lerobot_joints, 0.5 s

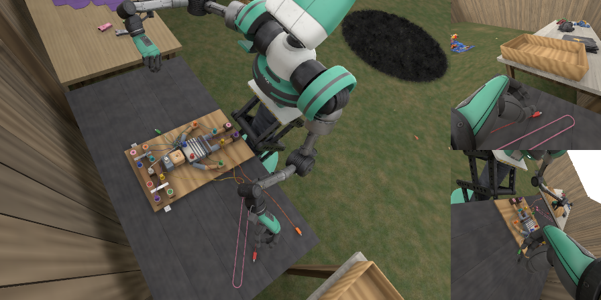R joints 75 72 -60 86 122 -95 -99, 454 -345 224, 19 8 -98, -39 92 0, 11, tips 22 31 124, 21 63 126, 5 50 120, -9 33 67, -20 34 60. L joints 15 19 4 106 -36 -112 124, 440 486 102, 43 43 -80, 69 -72 -1, 8, tips 22 -31 125, 21 -64 125, 5 -45 116, -9 -33 67, -20 -34 60. Torso joints 281. Base. Camera 671 409 928, -34 -33 -88, -83 55 12
{"right_j1.pos": 74.9, "right_j2.pos": 71.8, "right_j3.pos": -60.1, "right_j4.pos": 86.1, "right_j5.pos": 121.8, "right_j6.pos": -95.2, "right_j7.pos": -99.4, "right_grip.pos": 11, "right_thumb_x.pos": 22.1, "right_thumb_y.pos": 30.8, "right_thumb_z.pos": 124.5, "right_index_x.pos": 21.1, "right_index_y.pos": 63.3, "right_index_z.pos": 125.8, "right_middle_x.pos": 4.8, "right_middle_y.pos": 50.4, "right_middle_z.pos": 119.9, "right_ring_x.pos": -9.1, "right_ring_y.pos": 32.6, "right_ring_z.pos": 66.9, "right_little_x.pos": -19.7, "right_little_y.pos": 34.1, "right_little_z.pos": 60.1, "left_j1.pos": 15.3, "left_j2.pos": 19.5, "left_j3.pos": 3.8, "left_j4.pos": 106.1, "left_j5.pos": -35.6, "left_j6.pos": -111.7, "left_j7.pos": 123.6, "left_grip.pos": 9, "left_thumb_x.pos": 21.6, "left_thumb_y.pos": -30.6, "left_thumb_z.pos": 124.8, "left_index_x.pos": 21.2, "left_index_y.pos": -63.6, "left_index_z.pos": 125.5, "left_middle_x.pos": 4.9, "left_middle_y.pos": -44.6, "left_middle_z.pos": 116.1, "left_ring_x.pos": -8.9, "left_ring_y.pos": -32.9, "left_ring_z.pos": 66.9, "left_little_x.pos": -19.7, "left_little_y.pos": -34.5, "left_little_z.pos": 60.2, "t1.pos": 280.9, "forward.pos": 0.0, "left.pos": 0.0, "turn_left.pos": 0.0}

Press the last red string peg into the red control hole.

{"right_j1.pos": 74.9, "right_j2.pos": 71.8, "right_j3.pos": -60.2, "right_j4.pos": 86.1, "right_j5.pos": 121.8, "right_j6.pos": -95.2, "right_j7.pos": -99.4, "right_grip.pos": 12, "right_thumb_x.pos": 22.0, "right_thumb_y.pos": 30.9, "right_thumb_z.pos": 124.5, "right_index_x.pos": 21.1, "right_index_y.pos": 63.3, "right_index_z.pos": 125.8, "right_middle_x.pos": 4.7, "right_middle_y.pos": 50.2, "right_middle_z.pos": 120.3, "right_ring_x.pos": -9.4, "right_ring_y.pos": 32.5, "right_ring_z.pos": 66.8, "right_little_x.pos": -19.1, "right_little_y.pos": 34.2, "right_little_z.pos": 60.2, "left_j1.pos": 12.7, "left_j2.pos": 13.2, "left_j3.pos": 6.6, "left_j4.pos": 101.8, "left_j5.pos": -40.3, "left_j6.pos": -103.7, "left_j7.pos": 125.4, "left_grip.pos": 9, "left_thumb_x.pos": 21.3, "left_thumb_y.pos": -30.7, "left_thumb_z.pos": 124.0, "left_index_x.pos": 21.1, "left_index_y.pos": -63.4, "left_index_z.pos": 125.5, "left_middle_x.pos": 4.6, "left_middle_y.pos": -44.9, "left_middle_z.pos": 116.3, "left_ring_x.pos": -8.8, "left_ring_y.pos": -32.9, "left_ring_z.pos": 67.5, "left_little_x.pos": -19.1, "left_little_y.pos": -34.5, "left_little_z.pos": 60.2, "t1.pos": 281.1, "forward.pos": 0.0, "left.pos": 0.0, "turn_left.pos": 0.0}
